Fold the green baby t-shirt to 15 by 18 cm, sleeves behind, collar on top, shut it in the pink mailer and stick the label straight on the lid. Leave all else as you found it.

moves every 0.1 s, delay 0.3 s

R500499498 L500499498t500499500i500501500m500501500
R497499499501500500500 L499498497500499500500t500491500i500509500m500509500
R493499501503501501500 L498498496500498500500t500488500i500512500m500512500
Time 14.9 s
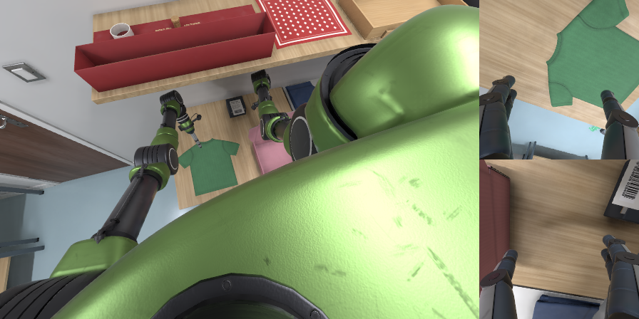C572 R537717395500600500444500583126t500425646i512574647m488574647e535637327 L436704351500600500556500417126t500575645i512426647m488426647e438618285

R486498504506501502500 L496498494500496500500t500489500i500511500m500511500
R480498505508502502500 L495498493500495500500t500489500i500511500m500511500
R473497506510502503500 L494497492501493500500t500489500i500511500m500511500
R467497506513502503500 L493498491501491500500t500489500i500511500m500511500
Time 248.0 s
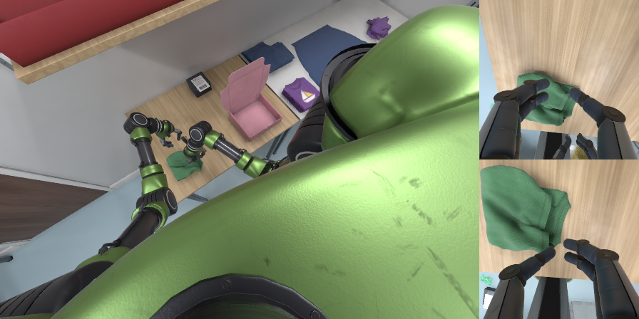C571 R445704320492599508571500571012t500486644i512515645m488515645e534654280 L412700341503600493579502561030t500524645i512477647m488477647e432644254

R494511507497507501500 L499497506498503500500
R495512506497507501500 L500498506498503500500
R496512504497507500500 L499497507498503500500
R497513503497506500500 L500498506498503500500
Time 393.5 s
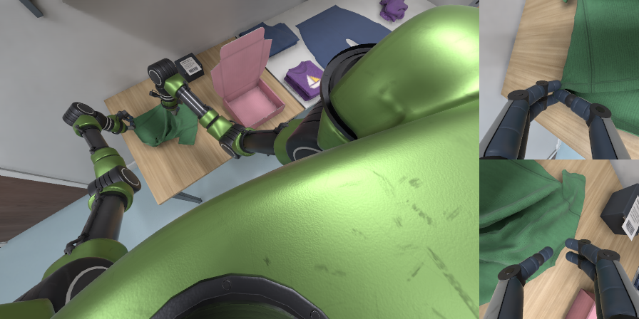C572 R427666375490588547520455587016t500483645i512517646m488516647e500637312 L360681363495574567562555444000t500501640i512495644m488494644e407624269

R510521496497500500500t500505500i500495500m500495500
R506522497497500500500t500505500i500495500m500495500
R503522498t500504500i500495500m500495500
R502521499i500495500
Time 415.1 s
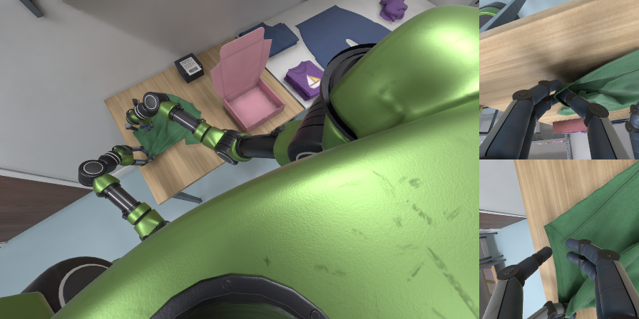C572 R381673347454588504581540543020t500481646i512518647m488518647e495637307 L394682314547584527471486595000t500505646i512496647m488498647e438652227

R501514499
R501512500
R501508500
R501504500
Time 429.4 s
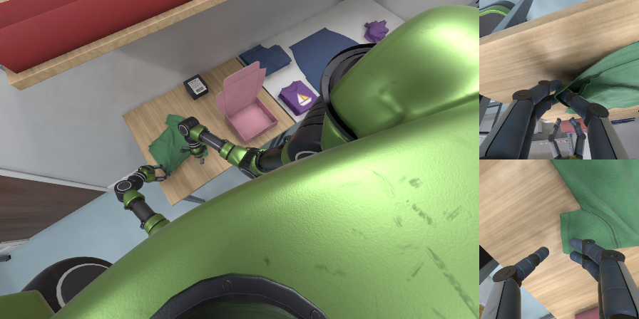C572 R447717326499600505478495597031t500476646i512524647m488524646e516649293 L400720302547584526472486595000t500505646i512496647m488498647e444653218

R501508499
hold
R501502500
R501500500
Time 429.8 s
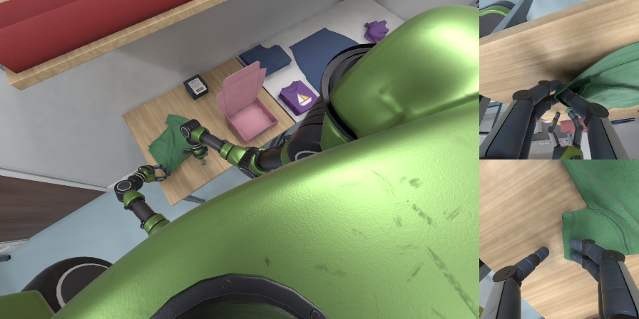C572 R448723326499600504477495597031t500476646i512524647m488524646e515649293 L400720302547584526472486595000t500505646i512496647m488498647e444653218

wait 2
R500500501t500504500i500496500m500497500
R500500502t500505500i500495500m500495500
R500499503t500505500i500495500
R500499503t500505500i500495500m500495500
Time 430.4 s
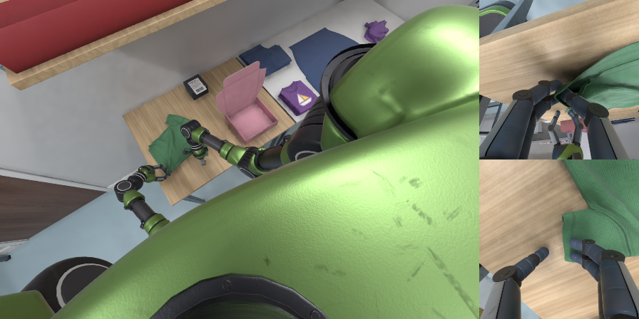C572 R448723326499600505477495597031t500476646i512524647m488524646e515649294 L400720302547584526472486595000t500505646i512496647m488498647e444653218

R500499503t500505500i500495500m500495500
R500499503t500505500i500495500m500495500
R500499503t500505500i500494500m500495500
R500499503t500505500i500494500m500495500
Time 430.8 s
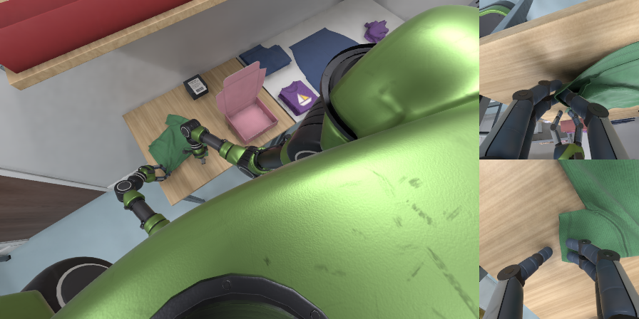C572 R448723327499600505477495597019t500482646i512517647m488518646e514648294 L400720302547584526472486595000t500505646i512496647m488498647e444653218

R500500502t500505500i500494500m500495500
R500500502t500505500i500494500m500495500
R500500503t500505500i500494500m500495500
R500499503t500506500i500494500m500495500
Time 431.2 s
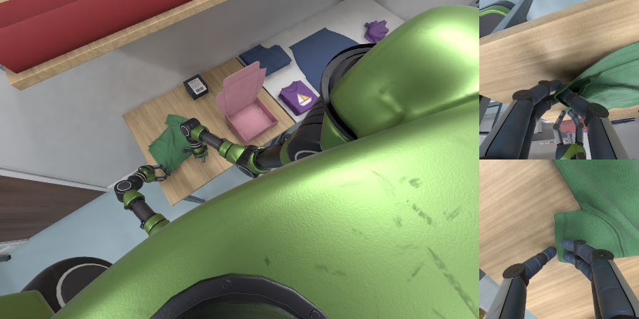C572 R447723329499600505477495597006t500488646i512511647m488512647e514648295 L400720302547584526472486595000t500505646i512496647m488498647e444653218

Rt500506500i500494500m500495500
Rt500506500i500495499m500495500
Ri500495499m500495500
Rt500507497i500493497m500495498
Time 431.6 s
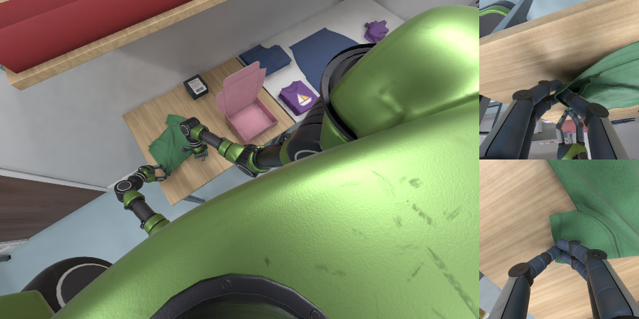C572 R447723330499600505477495597000t500493646i512505647m488507647e513648296 L400720302547584526472486595000t500505646i512496647m488498647e444653218

Rt500517491i500485493m500488494
Rt500525484i500478488m500481489
Rt500526483i500477487m500480489
hold
hold
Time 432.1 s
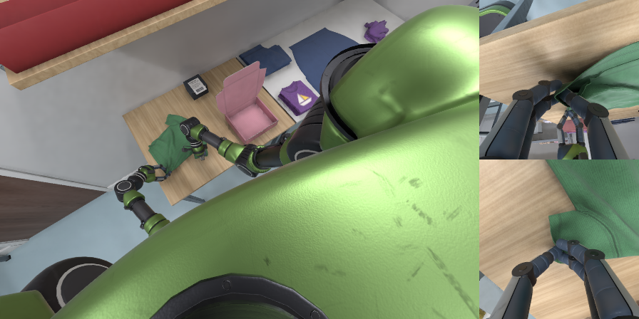C572 R447723330499600505477495597000t500497646i512504648m488504647e513648296 L400720302547584526472486595000t500505646i512496647m488498647e444653218

hold
R501499499t500520487i500482490m500484491
R502497498t500506494i500495495m500496496
R502496497501500500500t500486500i500512500m500513500
R502495496t500479501i500518500m500519501
R502495495502500500500t500479503i500515501m500519502
R502494494i500514501
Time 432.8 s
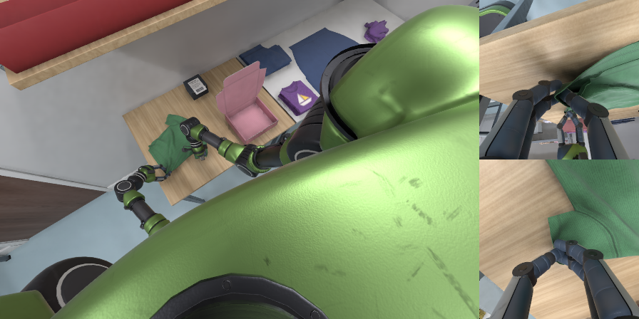C572 R447723330499600505477495597000t500499644i512501646m488503646e513648296 L400720302547584526472486595000t500505646i512496647m488498647e444653218

R503495493501500501500m500505500
R502496493501500501500t500498500i500505500
R503499493
R502499494
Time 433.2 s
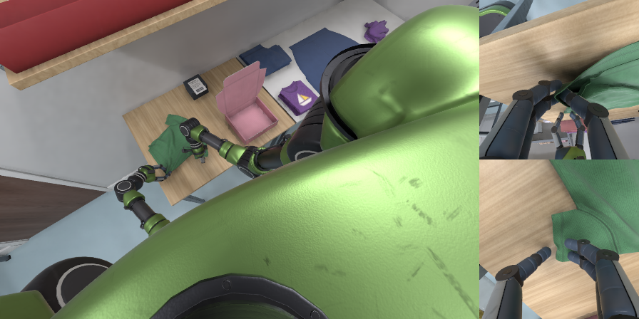C572 R447722328499600506477494597022t500479645i512517646m488520647e515648294 L400720302547584526472486595000t500505646i512496647m488498647e444653218

R502500495
R501499496
hold
R501499498
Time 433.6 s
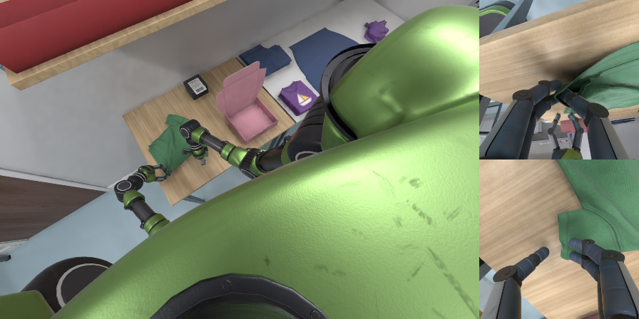C572 R448721326498600507477492597030t500476646i512523647m488523647e517649292 L400720302547584526472486595000t500505646i512496647m488498647e444653218

hold
hold
hold
R500500503t500503500i500497500m500497500
R499500507t500506498i500496499m500496499
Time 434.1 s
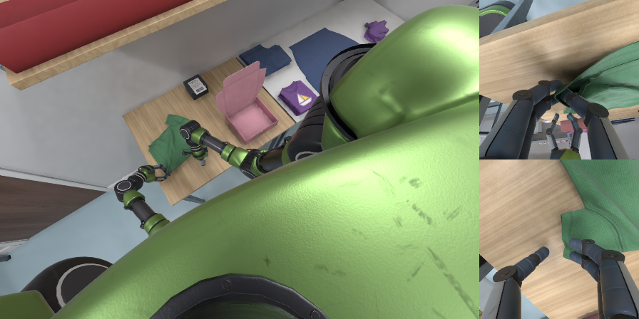C572 R448721325498600507477492597030t500476646i512523647m488523646e517650292 L400720302547584526472486595000t500505646i512496647m488498647e444653218

R498499511t500502500i500497500m500498500
R497499514499500500500t500506498i500496499m500496499
R496499515t500499500i500501500m500501500
R496500516499500500500t500499501i500501501m500500501
R497500513499500500500i500501501m500501501
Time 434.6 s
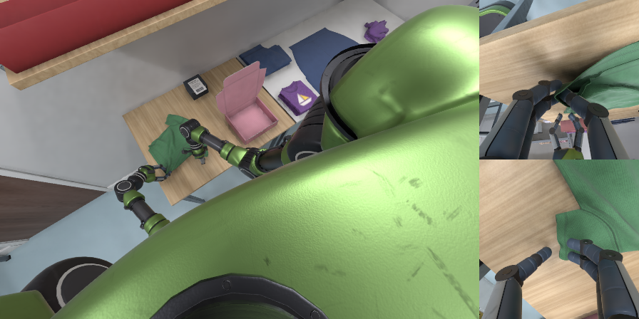C572 R447721327498600507477493597023t500480645i512520646m488520646e516649293 L400720302547584526472486595000t500505646i512496647m488498647e444653218

R499501509
R499502505499500500500
R500505501
R501507500
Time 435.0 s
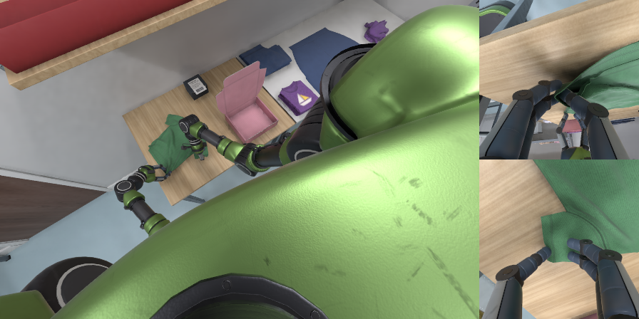C572 R446721333498600505477494597024t500479646i512520647m488520647e512647297 L400720302547584526472486595000t500505646i512496647m488498647e444653218

R501507499
hold
hold
hold
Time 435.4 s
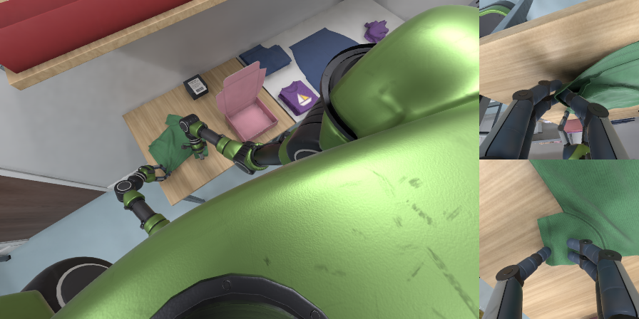C572 R446723333498600505477495597024t500479646i512520647m488520647e511646298 L400720302547584526472486595000t500505646i512496647m488498647e444653218

R501501501t500505500i500494500m500495500
R500501502
R500501503t500505500i500494500m500494500
R500501503t500505500i500494500m500494500
R500500503t500505500i500494500m500494500
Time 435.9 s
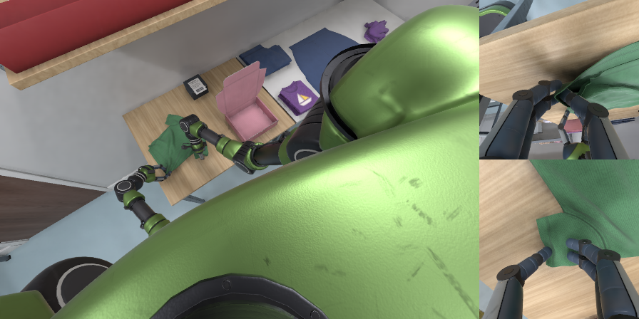C572 R446723334498600505477495597019t500482646i512517647m488518647e510646299 L400720302547584526472486595000t500505646i512496647m488498647e444653218

R501500503t500505500i500494500m500494500
R501500503t500505500i500494500m500494500
R501500503t500505500i500494499m500494499
R500500503t500505500i500493499m500494499
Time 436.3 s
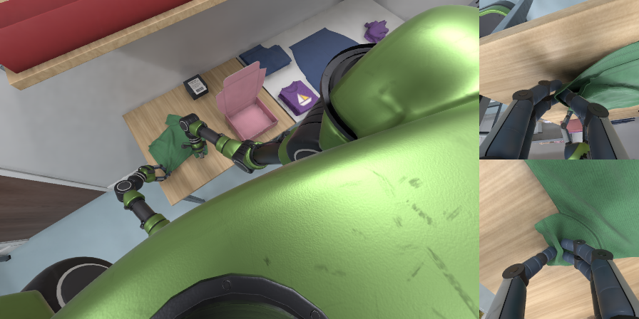C572 R445723335498600505477495597006t500488645i512511647m488511647e510646299 L400720302547584526472486595000t500505646i512496647m488498647e444653218

Rt500506500i500493500m500494500
Rt500501499i500494499
R501501501t500507497i500494497m500495498
Rt500517491i500486493m500487493
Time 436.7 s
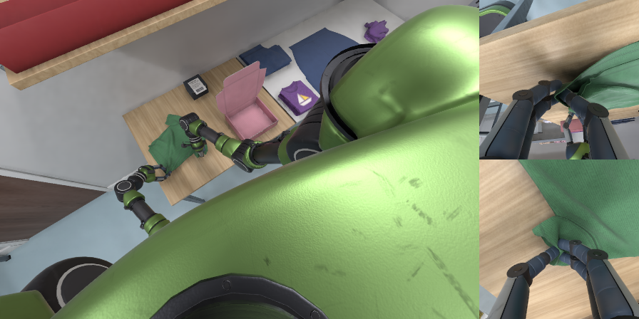C572 R445723336498600505477495597000t500492646i512506648m488506647e509645300 L400720302547584526472486595000t500505646i512496647m488498647e444653218

Rt500526486i500480490m500481490
Rt500528484i500478488m500479489
hold
hold
hold
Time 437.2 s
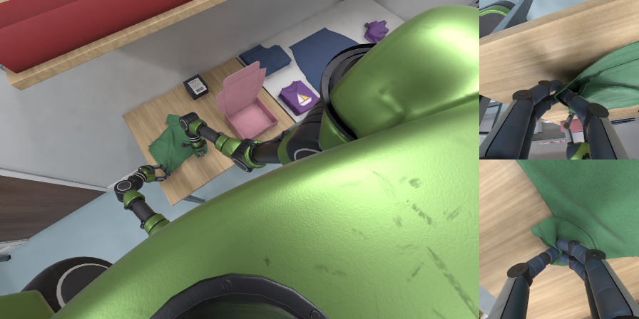C572 R445723336498600505477495597000t500492646i512504647m488504647e509645300 L400720302547584526472486595000t500505646i512496647m488498647e444653218

R502500498501500500500 L502500498
R504499496502501501500 L503500497
R506498493504501501500 L504500495
R508496490505502502500 L505499493
R509494487507502503500 L506499491
R510494485508503504500 L507500489
R511495484508503504500 L507500489
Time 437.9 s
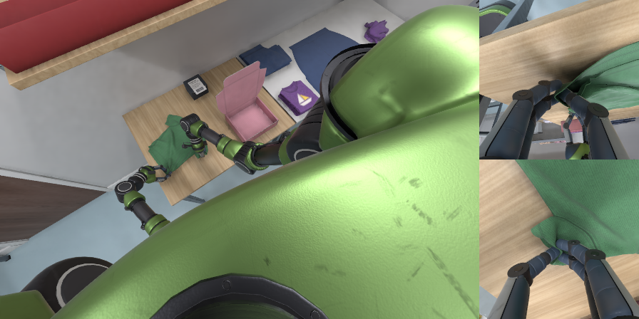C572 R446723335498600508478492597000t500492646i512504647m488504647e511646298 L401720301547584526472486595000t500505646i512496647m488498647e445653218

R511495484508503504500 L507500489
R511496484508503503500 L507500489
R511497484507503503500 L507500489
R511499484506502503500 L507500489
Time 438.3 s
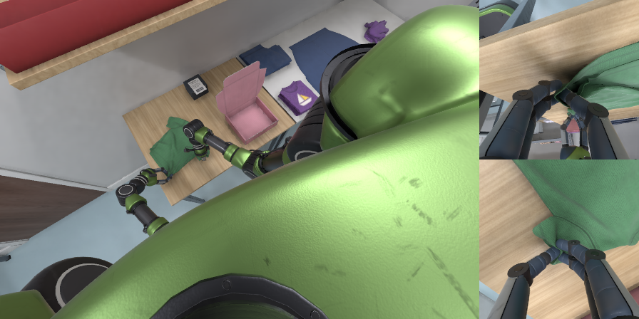C572 R449721331494599516482483597000t500493646i512504647m488504647e520650291 L403720298547584526472486595000t500505646i512496647m488498647e448654216

R511499484504501502500 L508500489
R511499485503501502500 L508500489
R511499485503502502500 L508499489
R511500485503502502500 L507499489
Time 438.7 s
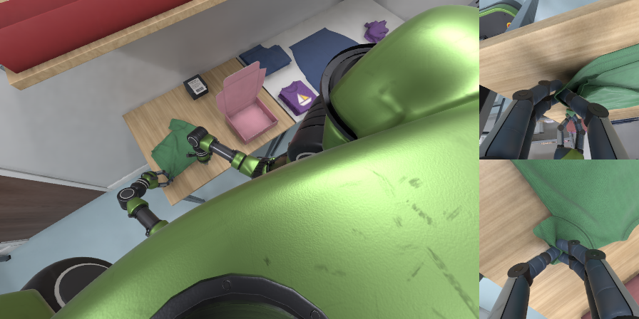C572 R453720325491596526486473595000t500493646i512504647m488504647e528653284 L405720294547584526472486595000t500505646i512496647m488498647e451653213

R511500484503502502500 L507499489
R511500484503501502500 L507500490
R511499485503501502500 L508500489
R510499485503501502500 L508500489
